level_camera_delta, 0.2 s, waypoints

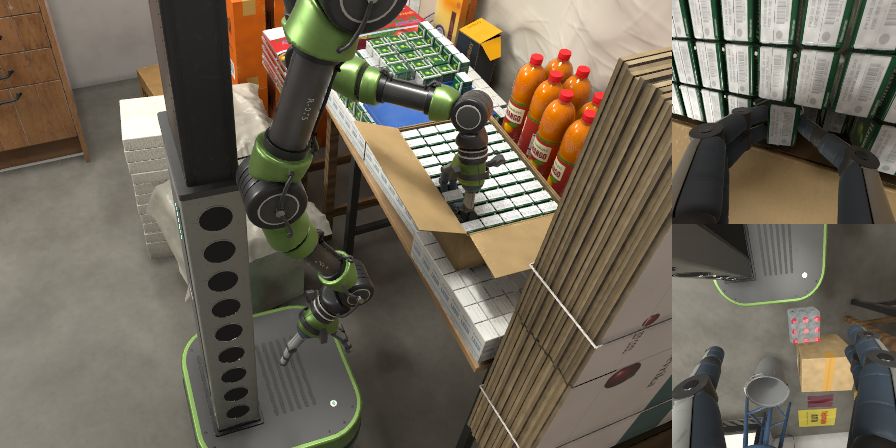R 20 1277 817, 0 100 0, 95 0 33, 126, tips 0 -75 146, 12 74 147, -12 74 147. L 315 1014 1065, -8 95 29, 33 30 -89, 30, tips 0 23 145, 12 -23 147, -12 -23 147. Base. Camera 1976, 4 72 69, 100 -5 0

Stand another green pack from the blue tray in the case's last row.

R500500500i500500500m500500500 L500501500501500500502t500502500i500499500m500499500 B500500500
